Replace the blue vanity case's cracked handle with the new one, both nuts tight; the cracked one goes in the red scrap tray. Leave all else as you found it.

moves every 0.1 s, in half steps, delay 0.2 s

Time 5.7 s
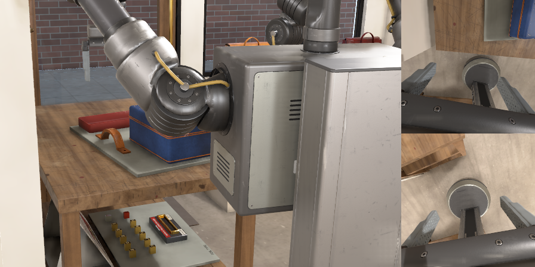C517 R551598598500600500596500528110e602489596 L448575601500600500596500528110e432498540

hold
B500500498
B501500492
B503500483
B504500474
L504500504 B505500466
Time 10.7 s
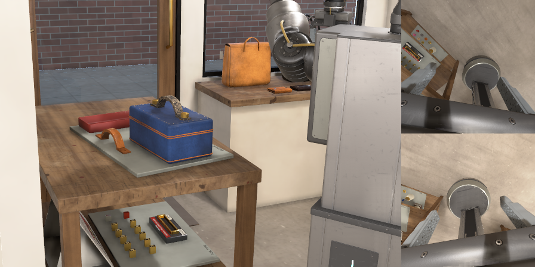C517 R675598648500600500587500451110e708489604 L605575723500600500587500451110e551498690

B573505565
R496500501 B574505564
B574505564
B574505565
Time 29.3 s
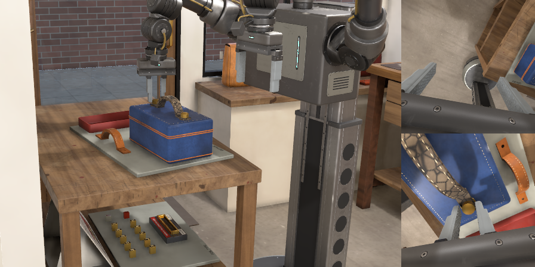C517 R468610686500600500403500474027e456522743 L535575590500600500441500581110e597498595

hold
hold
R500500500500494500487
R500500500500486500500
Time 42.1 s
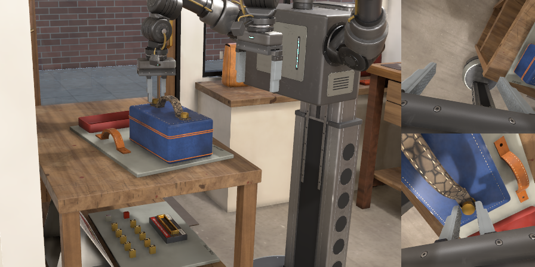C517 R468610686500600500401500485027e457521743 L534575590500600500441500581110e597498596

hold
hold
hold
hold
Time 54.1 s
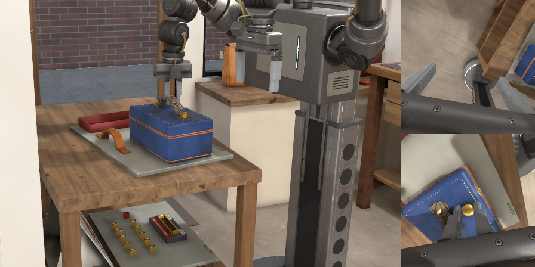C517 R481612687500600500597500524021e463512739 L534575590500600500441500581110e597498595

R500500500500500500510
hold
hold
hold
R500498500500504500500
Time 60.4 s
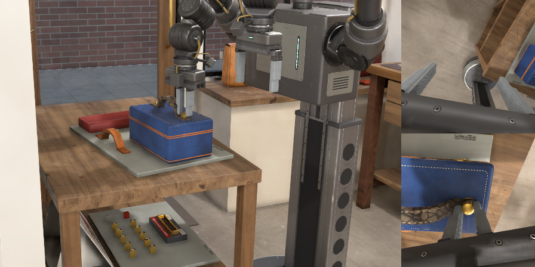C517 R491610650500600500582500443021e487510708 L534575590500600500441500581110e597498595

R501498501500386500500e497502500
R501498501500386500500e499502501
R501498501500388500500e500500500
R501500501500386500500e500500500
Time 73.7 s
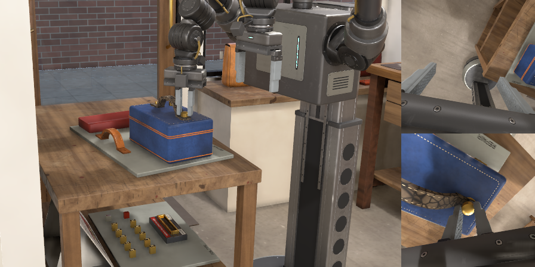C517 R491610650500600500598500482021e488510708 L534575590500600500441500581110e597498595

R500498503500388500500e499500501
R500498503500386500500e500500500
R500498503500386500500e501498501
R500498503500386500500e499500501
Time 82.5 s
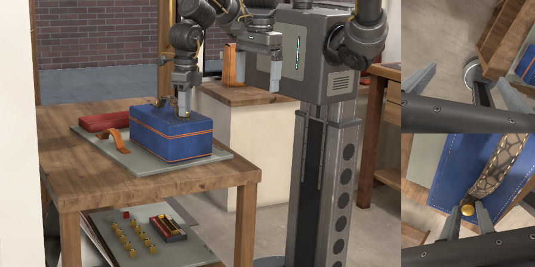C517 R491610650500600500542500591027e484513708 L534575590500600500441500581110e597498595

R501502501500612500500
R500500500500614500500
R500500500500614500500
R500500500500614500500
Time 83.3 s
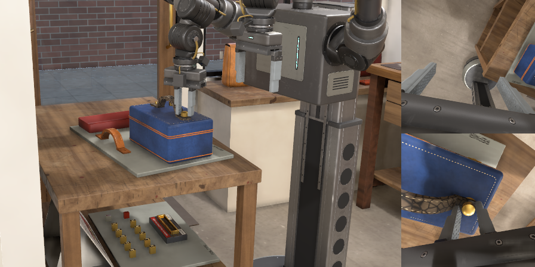C517 R491610650500600500586500449027e477523708 L534575590500600500441500581110e597498595

R499500501500614500500e500500500
R500500500500614500500e501498499
R500500500500614500500e504494499
R501500501500614500500
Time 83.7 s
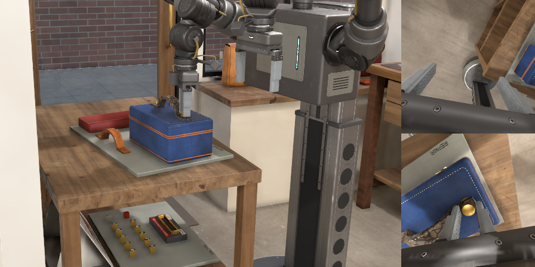C517 R491610650500600500529500404027e477523708 L534575590500600500441500581110e597498596

R501498501500614500500e500498500
R500500500500614500500e503496500
R500500500500614500500e503496500
R500500500499610499500e497504500
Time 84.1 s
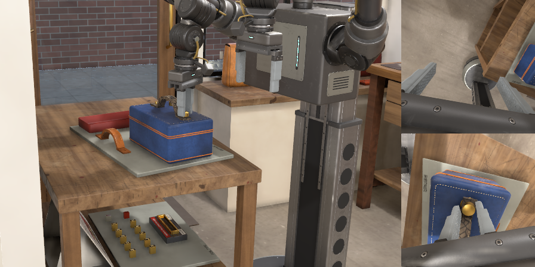C517 R491610650500600500439500421027e477523708 L534575590500600500441500581110e597498595

R500498500500598500500e501498501
R499500501500580500500
R500500500500546500500e499500501
hold
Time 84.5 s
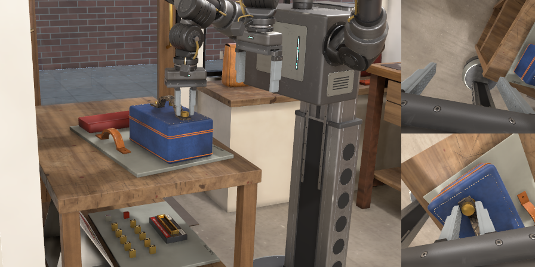C517 R491610650500600500403500478027e477523708 L534575590500600500441500581110e597498595

hold
hold
R501500501500494500487
R500500500500486500500
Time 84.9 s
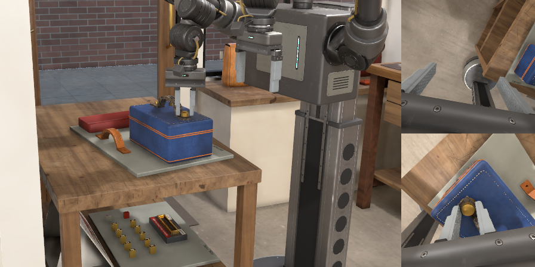C517 R491610650500600500400500498027e477523708 L534575590500600500441500581110e597498595

R500500500500466500500
R500500500500444500500
R500500500500418500500
R500500500500398500500e516476502
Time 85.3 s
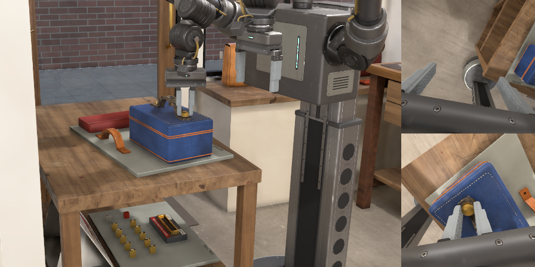C517 R491610650500600500402500480021e477522708 L534575590500600500441500581110e597498595

R500500500500388500490
R500500500500386500500
R501500501500386500500
R501500501500386500500e524472499
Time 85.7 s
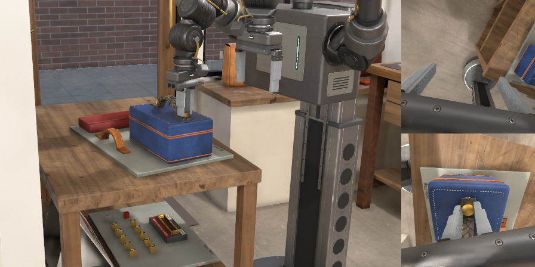C517 R491610650500600500442500418021e480518709 L534575590500600500441500581110e597498595

R501500501500386500500
R501498501501388501500
R501500501501388501500
R501500501500386500500e511488500
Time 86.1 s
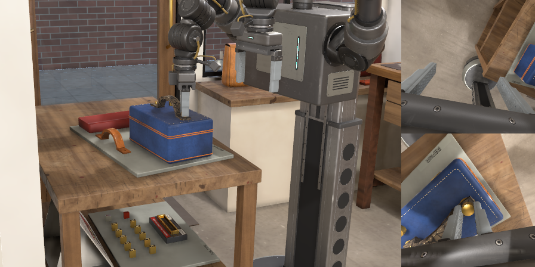C517 R491610650500600500512500401021e484513708 L534575590500600500441500581110e597498595

R501500501500386500500e500498500
R501498501500386500500e497500500
R501498501500386500500e499500501
R501498501500386500500e499500501
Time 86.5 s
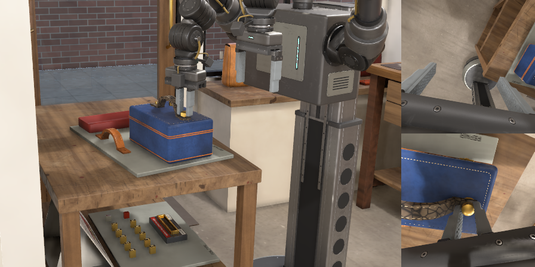C517 R491610650500600500582500443021e487510708 L534575590500600500441500581110e597498596

R500498503500386500500e500500500
R500500503500388500500e500500500
R500500503500386500500e500500500
R500498503500386500500e501498499
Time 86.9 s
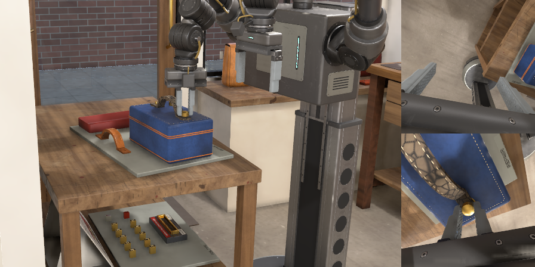C517 R491610650500600500594500533021e487510708 L534575590500600500441500581110e597498595

R500498503500386500500e499502499
R500498503500386500500e501500499
R499496501500386500500e503498500
R500496500500388500500
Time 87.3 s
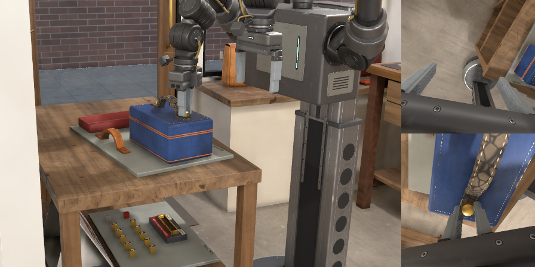C517 R491610650500600500548500588021e487510708 L534575590500600500441500581110e597498595

R500496500501402501500
R500496500501420501500
R501498501500454500500
hold
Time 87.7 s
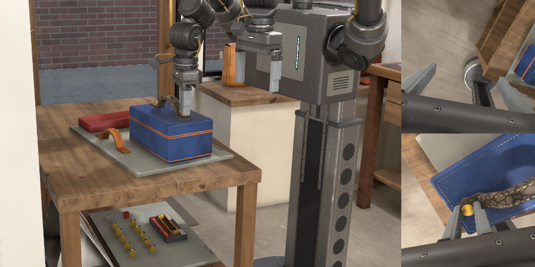C517 R491609650500600500464500593021e490508708 L534575590500600500441500581110e597498595

hold
hold
R500494500500512500500
R500490500500528500500
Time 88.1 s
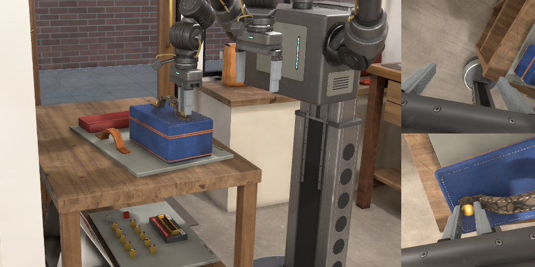C517 R491609650500600500452500588021e491507708 L534575590500600500441500581110e597498595

R504490507500550500500
R508492517500570500500
R513496526500592500500
R516500532500606500500
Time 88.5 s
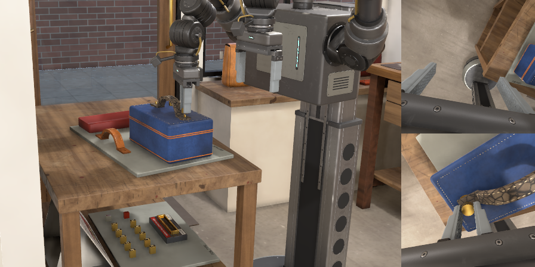C517 R492607651500600500477500597021e490507709 L535575590500600500441500581110e597498595

R517502533500612500500
R517504533500612500500
R515512527501610499500
R511520520501602499500e476522506
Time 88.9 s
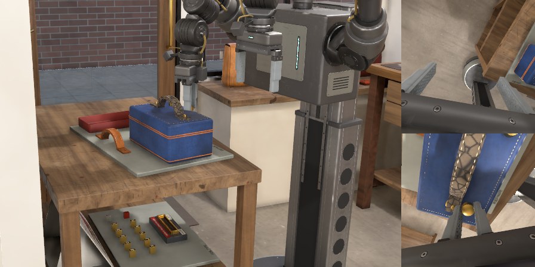C517 R495607657500600500543500590021e483509713 L534575590500600500441500581110e597498595

R507522513500576500500
R503516506500544500500
R501510501500520500500
hold
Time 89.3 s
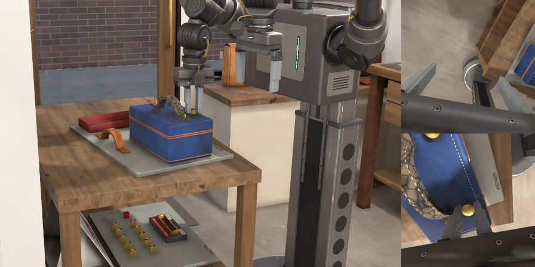C517 R497611662500600500593500537021e477513715 L534575590500600500441500581110e597498595

hold
R500500500500500500515
hold
hold
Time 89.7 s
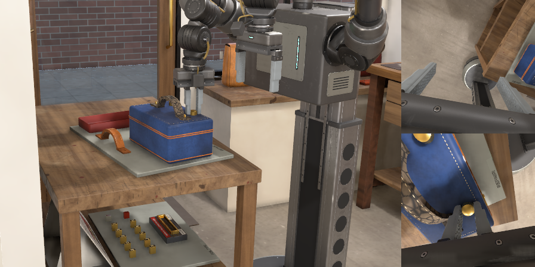C517 R497612662500600500595500532021e477515715 L534575590500600500441500581110e597498595

hold
R500496500
R500476500500496500500
R499454501500492500500
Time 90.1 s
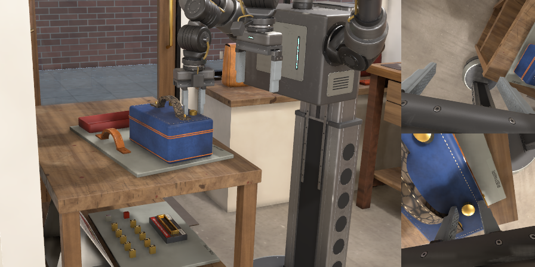C517 R497612661500600500595500532036e477515715 L534575590500600500441500581110e597498595

R484434507500486500500
R467428515500480500500
R443450524500476500500
R427484530500476500500
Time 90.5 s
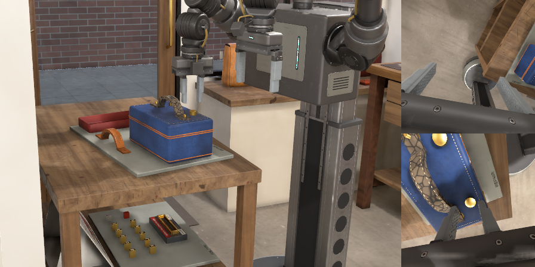C517 R495601662500600500592500539036e478509718 L535575590500600500441500581110e597498595

R433502525500482500500
R453504517500488500500
R478502509
hold
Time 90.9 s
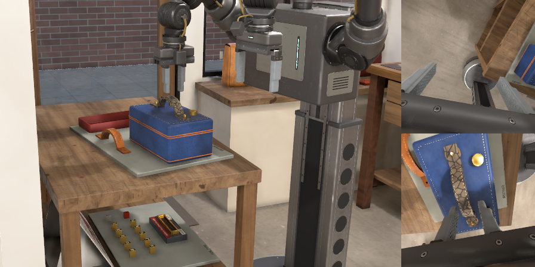C517 R481598667500600500585500553036e475506727 L534575590500600500441500581110e597498595

hold
hold
R499516499
R500532500
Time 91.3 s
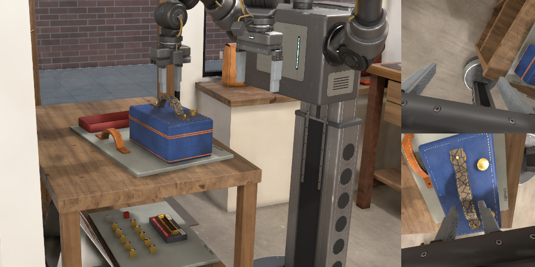C517 R480597668500600500584500554036e474506728 L535575590500600500441500581110e597498595

R500534500
R500526500
R501514501
R501504501
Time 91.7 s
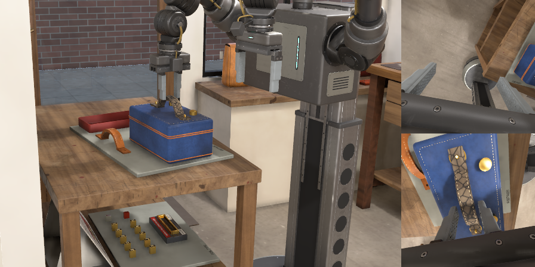C517 R479603668500600500584500554036e472509726 L534575590500600500441500581110e597498595

hold
hold
R500500500500500500478
hold
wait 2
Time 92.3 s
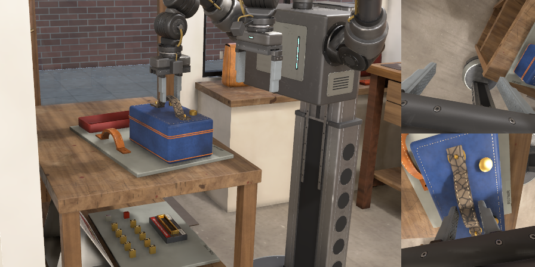C517 R480604668500600500584500554036e472510726 L534575590500600500441500581110e597498595

hold
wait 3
R500492500
R500482500e510484505
R496472507500504500500
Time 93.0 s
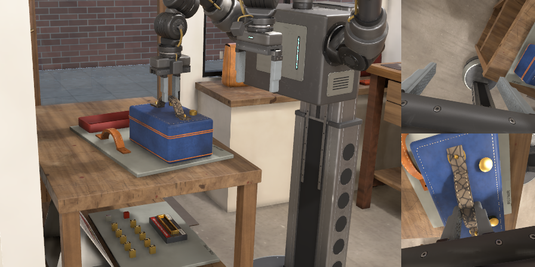C517 R480605668500600500584500554023e472510726 L534575590500600500441500581110e597498595

R490466518500510500500
R472466540500524500500
R454474565500542500500
R441484583500552500500
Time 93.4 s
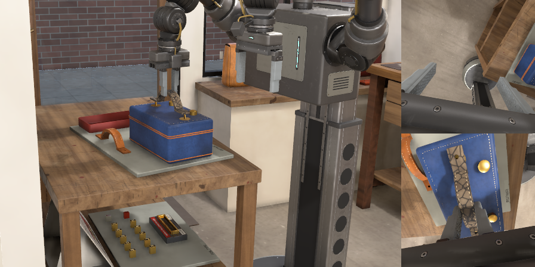C517 R479599669500600500586500551023e473506729 L535575589500600500441500581110e597498595

R435492591500556500500
R433496593501558499500e470504588
R435496591501560499500e477504587
R436498590501560501500
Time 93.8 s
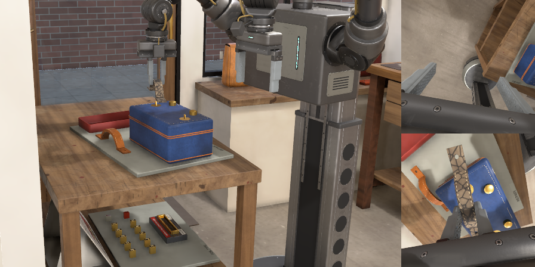C517 R467595685500600499598500518023e466505746 L534575590500600500441500581110e597498595

R436504590501560501500
R436512590500560500500
R435520589500560500500
R438534586501562501500e484532567
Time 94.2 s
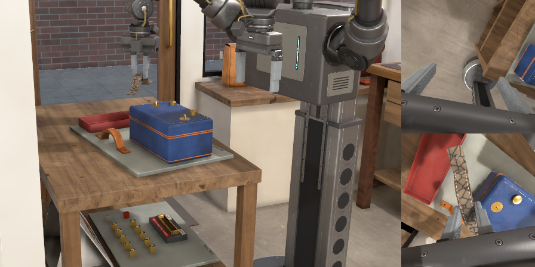C517 R455595702500600500598500479023e461508764 L535575590500600500441500581110e597498595

R444550577501562501500e484538556
R456566564501556501500e480546546
R468578544500546500500e476556530
R481574526500534500500e474562519
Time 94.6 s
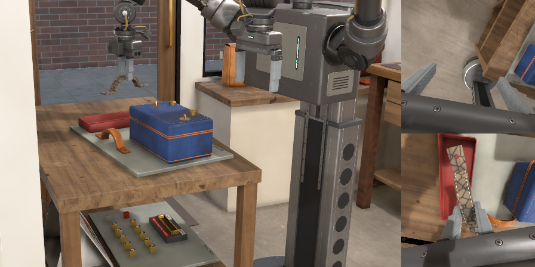C517 R441601721500600500579500438023e457515780 L534574590500600500441500581110e597498595

R491560511500520500500e478554509
R497536503500510500500
hold
R503500500
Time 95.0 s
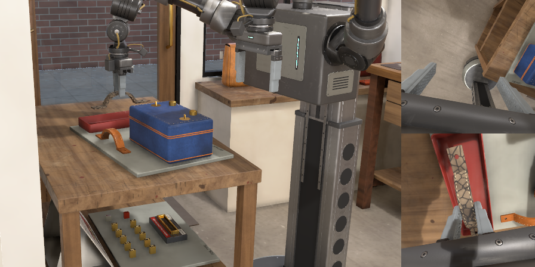C517 R434618729500600500555500416023e452527784 L534575590500600500441500581110e597498595

hold
hold
R500522500
R501542499
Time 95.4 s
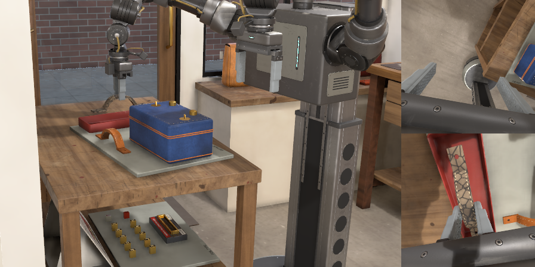C517 R435619729500600500554500416023e451528785 L535575590500600500441500581110e597498595

R501550499500498500500e487536495
R500546497e486544497
R501536499
R500524500
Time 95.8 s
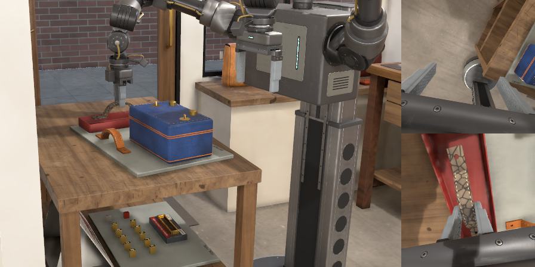C517 R435626729500600500554500416023e449533784 L534575590500600500441500581110e597498595

R500512500
hold
hold
R501500501500498500500
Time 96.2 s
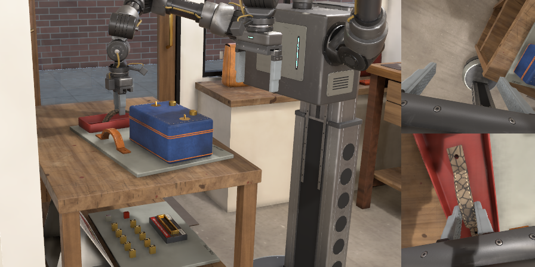C517 R434632729500600500554500416023e448538783 L534575590500600500441500581110e597498595

hold
hold
R500500500500500500518
hold
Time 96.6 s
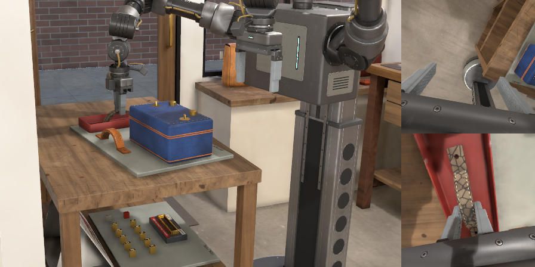C517 R435632729500600500555500417023e448538783 L534575590500600500441500581110e597498595

hold
hold
hold
hold
R500496500
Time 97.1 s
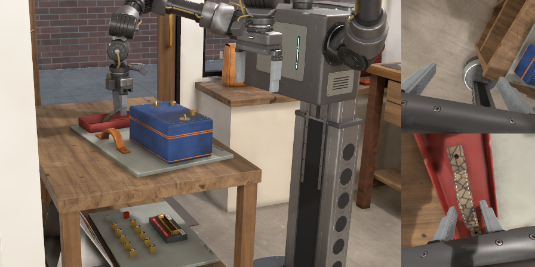C517 R435632729500600500555500417041e448538783 L534575590500600500441500581110e597498595

R500478500500496500500
R500456500500490500500
R501430499500484500500
R503412494500478500500
R502404479500466500500
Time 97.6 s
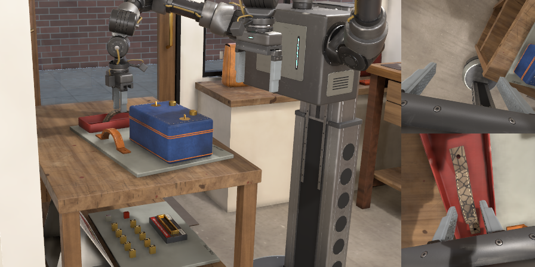C517 R434628729500600500558500419041e449535784 L534575590500600500441500581110e597498595

R503412459500456500500e518440464
R504434431499448499500
R506458410499442499500
R507482400500440497500
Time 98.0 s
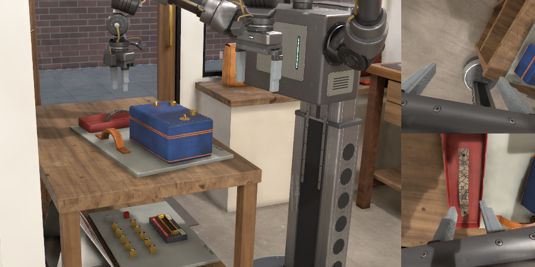C517 R435609725500600499576499434041e452524782 L534574590500600500441500581110e597498595

R508494394499440496500
R506500393499440496500
R507500397500442497500
R507502397500442497500
